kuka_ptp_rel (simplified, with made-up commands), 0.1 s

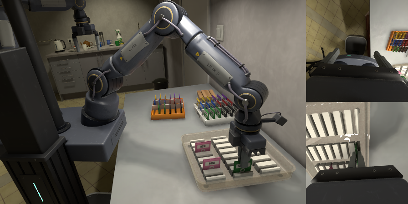R joints 109 36 -8 75 16 51 -45, -136 -679 66, 0 0 -100, -98 -22 0, 4. L joints -42 23 1 83 -15 88 46, 377 -1 381, 0 0 -100, 0 -100 0, 110. Torso joints 565. Base. Camera -605 -508 500, 89 17 -41, 13 -99 -11

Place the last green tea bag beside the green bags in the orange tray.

R: GRIP(4.1)
